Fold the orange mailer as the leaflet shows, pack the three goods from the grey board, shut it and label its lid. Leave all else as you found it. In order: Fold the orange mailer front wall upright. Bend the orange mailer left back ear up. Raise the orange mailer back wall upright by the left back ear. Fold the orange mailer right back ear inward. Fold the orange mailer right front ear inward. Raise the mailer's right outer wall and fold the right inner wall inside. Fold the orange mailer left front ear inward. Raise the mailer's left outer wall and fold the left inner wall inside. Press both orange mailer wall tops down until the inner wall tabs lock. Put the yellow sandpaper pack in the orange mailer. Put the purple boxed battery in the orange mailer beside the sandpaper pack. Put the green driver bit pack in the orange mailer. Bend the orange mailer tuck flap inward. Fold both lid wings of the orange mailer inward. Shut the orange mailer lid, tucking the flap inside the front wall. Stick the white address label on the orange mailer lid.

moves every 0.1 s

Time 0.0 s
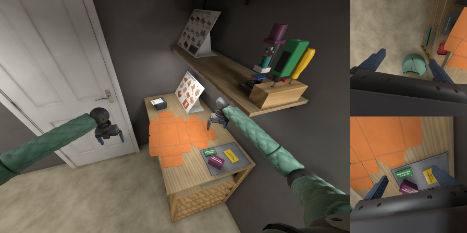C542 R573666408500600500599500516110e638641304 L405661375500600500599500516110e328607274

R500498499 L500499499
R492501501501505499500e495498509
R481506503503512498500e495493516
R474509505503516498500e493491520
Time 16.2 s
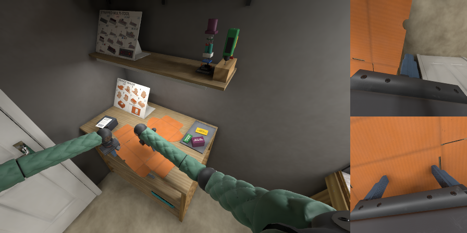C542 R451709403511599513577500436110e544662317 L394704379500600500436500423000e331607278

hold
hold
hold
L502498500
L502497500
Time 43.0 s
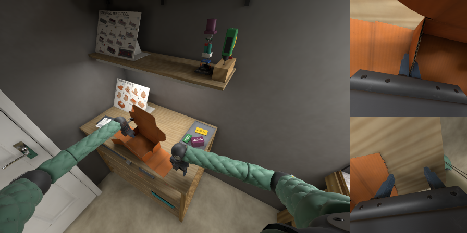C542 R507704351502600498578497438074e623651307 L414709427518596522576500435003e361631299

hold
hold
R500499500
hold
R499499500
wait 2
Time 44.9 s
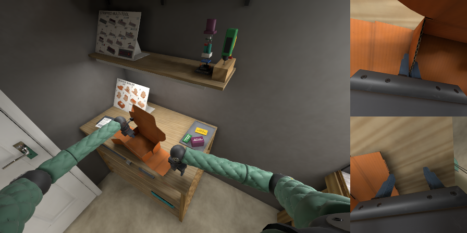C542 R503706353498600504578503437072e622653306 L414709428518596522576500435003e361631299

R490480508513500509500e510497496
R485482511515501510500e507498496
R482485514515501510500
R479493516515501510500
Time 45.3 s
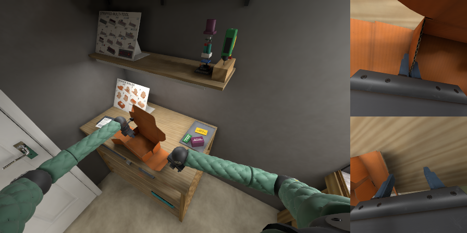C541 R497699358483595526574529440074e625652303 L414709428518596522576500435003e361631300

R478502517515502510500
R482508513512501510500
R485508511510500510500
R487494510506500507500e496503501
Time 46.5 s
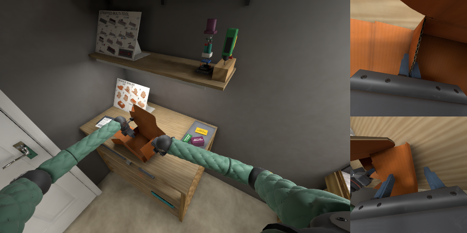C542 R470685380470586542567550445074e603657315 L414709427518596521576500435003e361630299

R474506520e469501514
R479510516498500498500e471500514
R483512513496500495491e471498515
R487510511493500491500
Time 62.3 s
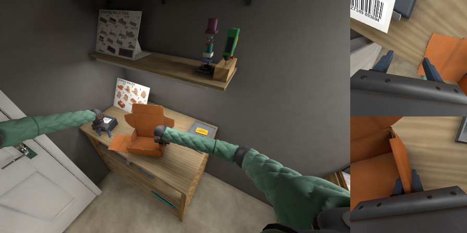C542 R480708404504597525599500483016e591643335 L363699419498600500599502484074e344581311

L500509500
hold
hold
hold
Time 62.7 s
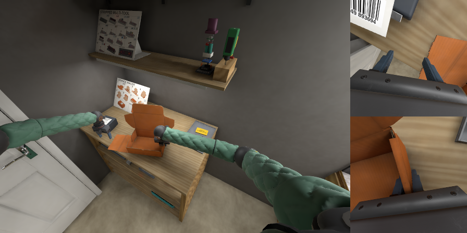C542 R480708404504597525599500483016e591643335 L362704420497600500599503484074e345582312

hold
L502509498500499500500
L503517497
L504515497
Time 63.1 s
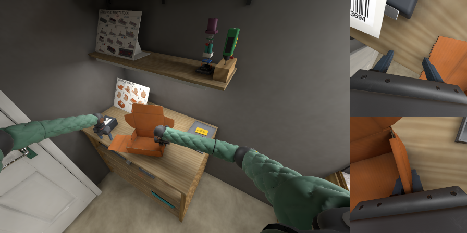C542 R480708404504597525599500483016e591643335 L362709419497600500599503485074e346585312

L505508498
L506502498
L508500498
L508498498
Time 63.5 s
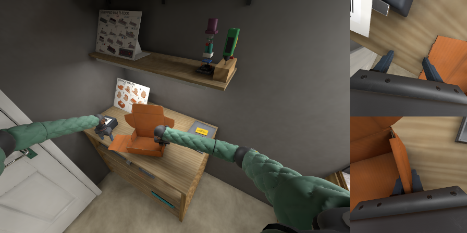C542 R480708405504597525599500483016e591643335 L364710419497600500599503485072e347587313

L506494499500500499500
L506488499501500495500e502500502
L508482498501500491500
L512480498502500487500
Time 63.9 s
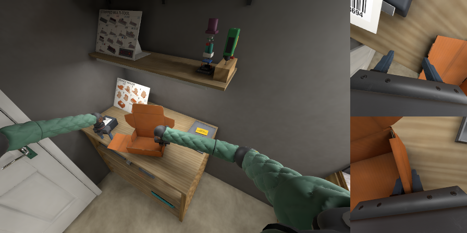C542 R480708404504597525599500483016e592643335 L365705419505600501599495485071e345584310

L516480497502500484500
L521482496503500482500
L525485496503500482500
L529494495503499482500
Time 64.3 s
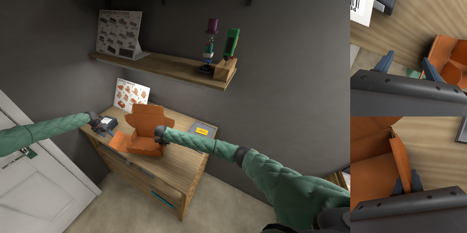C542 R480708405504597525599500483016e592643336 L373698418530595506595471486073e339586304

L531503495502499483500
L526510495501499484500e511527502
L521508496500500486500
L518494496499500492500
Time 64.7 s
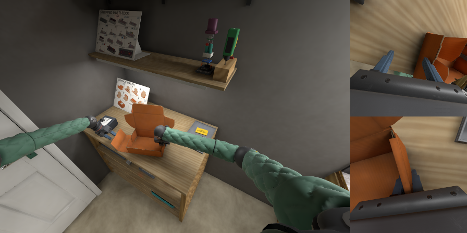C542 R480708404504597525599500483016e592643335 L382701416550586507586451487073e340594300

L521479496
L525470495
L531469494
L537474494e501489506
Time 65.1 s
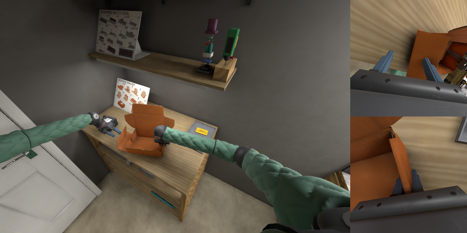C542 R480708405504597525599500483016e592643335 L391691415551586506586450487074e337590299

L540480494e505492511
L541487493e507498510
L541494493e510503512
L537501494e512506513
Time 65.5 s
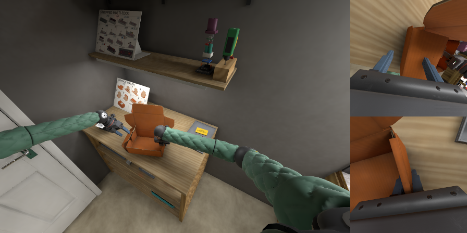C542 R480708405504597525599500483016e591643335 L410685412551586506586450487074e337586301

L535506494e514508514
L529511495501501503500
L523513495501501506491
L519509496501500511500
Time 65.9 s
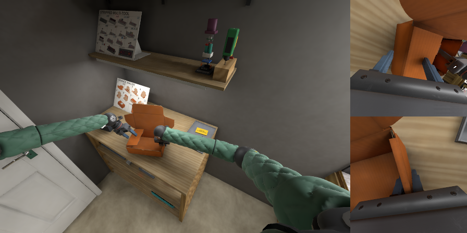C542 R480708405504597525599500483016e591643335 L420690411548588507588454486074e340587305

L516506496502500515484
L509506499503500517500
L502510499502500516489e517489522
L498512500502500515500e517492520
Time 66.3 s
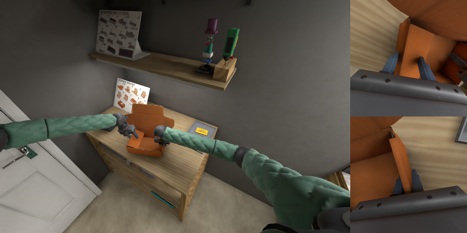C542 R480708405504597525599500483016e591643336 L424693410524597511596478485049e345580313

L498514501503500514490e518497519
L496521505506500515500e519502518
L495530509509499515486e522509519
L494539513511498510500
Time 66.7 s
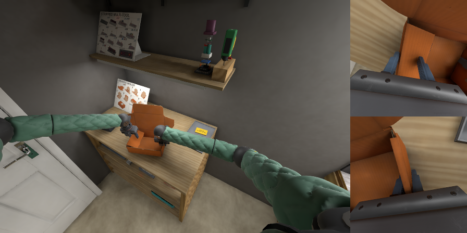C541 R479708407504597525599501483016e589644339 L422693415509598520598495483046e347576321

R500502503500500500500 L500502502499500499500
L499502497494500499510
L501504500
hold
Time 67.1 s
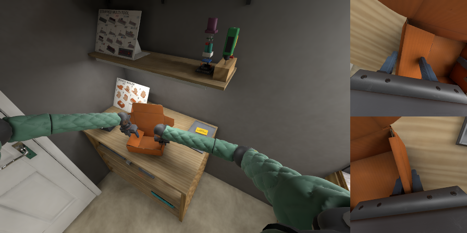C542 R480707405504597524599500483016e590643335 L423692412512598516598491483056e348576316

L501501495501500502491
hold
hold
hold
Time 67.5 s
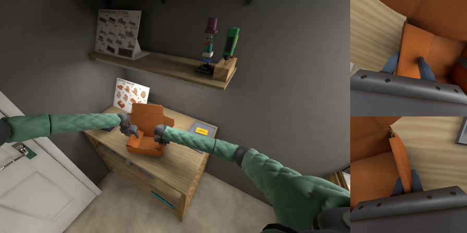C542 R479707405504597524599501483015e590643335 L423692411511598517598492483049e347575316

L500501498
hold
hold
hold
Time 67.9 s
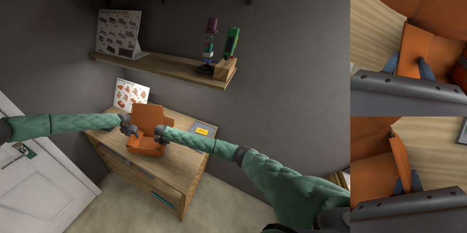C542 R480707405504597524599501483015e591643335 L423692411511598517598492483049e347575316

hold
R503506498503499499500 L501498498497499494508
R505509498504498499500 L501495498494499487510
R505510497 L500492498495500484500
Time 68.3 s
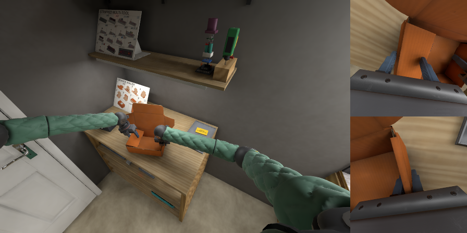C542 R480708405504596526599500484016e591643335 L423691411523597512597479485059e346577314

R505509498503499499500 L499490499497500485500e495515490
R504509498 L500493500499500490500e499512495
Le503507501
hold
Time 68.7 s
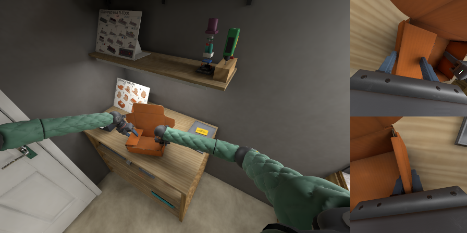C542 R481708405504596526599500485016e592643335 L423689411534593510593467485059e343580310

hold
hold
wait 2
L501499498
L501500498
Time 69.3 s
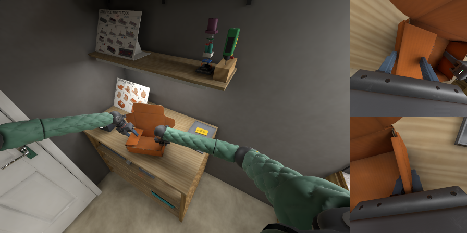C542 R480708405504596526599500485016e592643335 L423689411534593510593467485059e343580310

L501500498
hold
hold
L503501499499500503497
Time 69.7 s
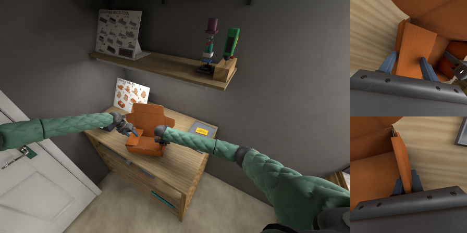C542 R480708405504596526599500485016e592643335 L423690411534593510593467485059e343580310

L504503499499501506494
L503503500500501507500
L501503500501500507491
L501504500501500508500
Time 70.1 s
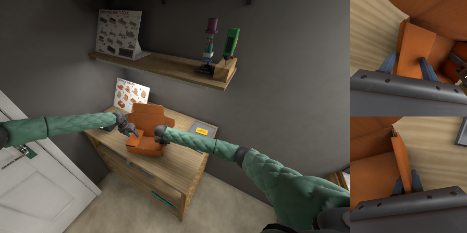C542 R480708405504596526599500484016e592643335 L424691411526596509596476485059e345579313

L501505499501500507488
L500505499501500506500
L499506499501500506495
L499505500501500505500
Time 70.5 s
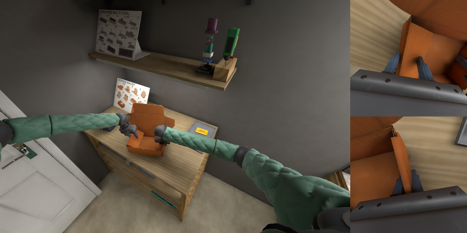C542 R480708405504596526599500484016e592643335 L423694411516598511598486484043e348577316

L500505500501500504500
hold
hold
hold
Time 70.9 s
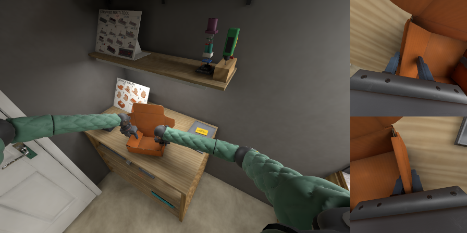C542 R480708405504596526599500484016e592643335 L423695411513598512598489484043e349577317

L501504501503500503496e510502509
L501509504505500506493
L501510506505500507500
L500511506506499506491
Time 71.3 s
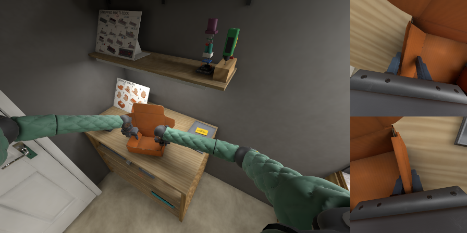C542 R480708405504596526599500484016e592643335 L422699413506598517599497484036e352577320

L501510505506500503500
L500510503505500501495
L499512503505500500496
L500512503504500499500
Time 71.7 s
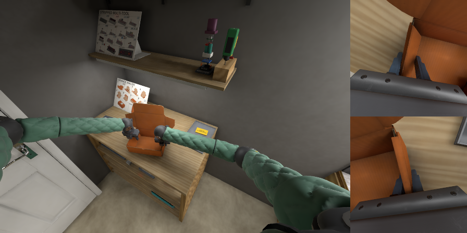C542 R480708405504596526599500484016e591643335 L422703415504597525599500484031e352579320

L500508501
L500503500501500500500
hold
L500500499501500500497
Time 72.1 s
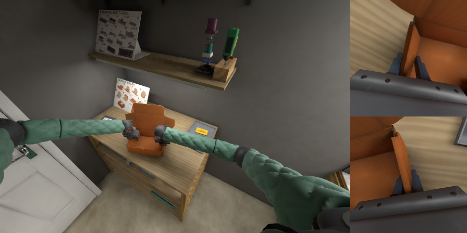C542 R480708405504596526599500484016e591643335 L422705416505596526599499484032e352581320

L500499499500500501496
L500499499500500501490
hold
L502499498500500500505
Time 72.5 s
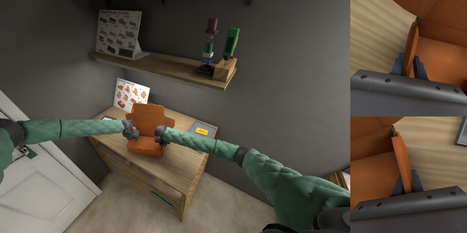C542 R480708405504596526599500484016e592643335 L422705416504596527599500484025e352581319

hold
hold
hold
hold
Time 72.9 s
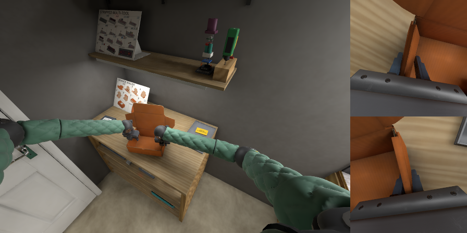C542 R480708405504596526599500484016e591643335 L422705416504596527599500484030e352581319

L499497500500500500491
L497495500500500500482
L495494500
L495494500
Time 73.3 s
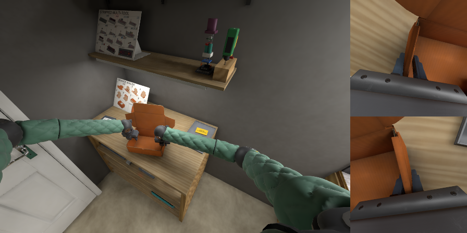C542 R480708405504596526599500485016e592643335 L420704416505596527599500484016e351581319

L498495500
hold
hold
L499498500500500501493
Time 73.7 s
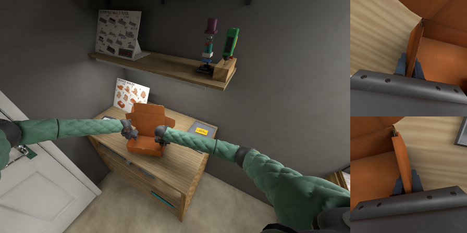C542 R480708405503596526599501485016e592643335 L420704416505596526599499484014e351580318

hold
hold
L501497500501500500500
L501497500
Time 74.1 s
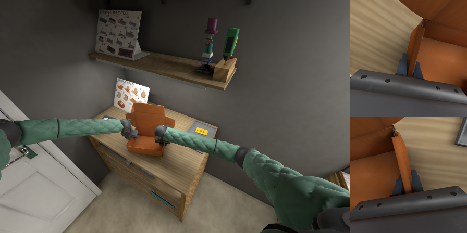C542 R480708405503596526599501485016e592643335 L420704416504596527599500484010e351580318

L501502500e508504506
L501507500
L502510500
L501511499
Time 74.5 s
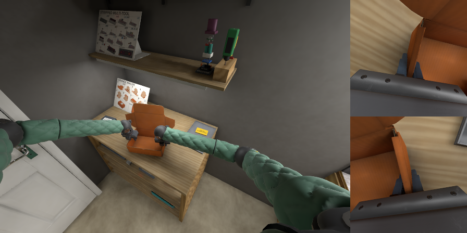C542 R480708405504596526599500485016e591643335 L420706416505596527599500484009e352581319

L501514498
L501515498
L501518498
L501522498
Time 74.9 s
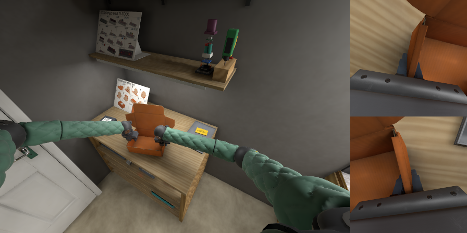C542 R480708406504596526599500485016e591643336 L419708417504596527599500484010e353583320

L501522498
L501520499500500500504
hold
hold
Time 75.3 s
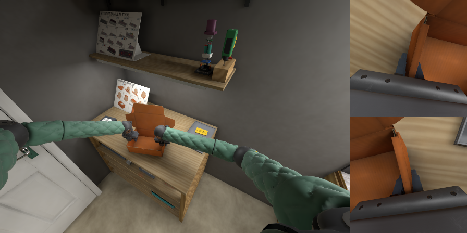C541 R480708407504596526599500484016e590643337 L419709418504597525599500484014e353584322

hold
hold
hold
hold
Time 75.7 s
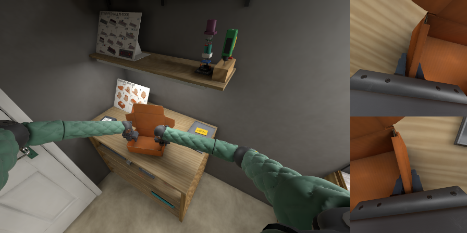C541 R480708407504596526599500484016e590643337 L419709418504597524599500484014e354584322

hold
hold
hold
hold
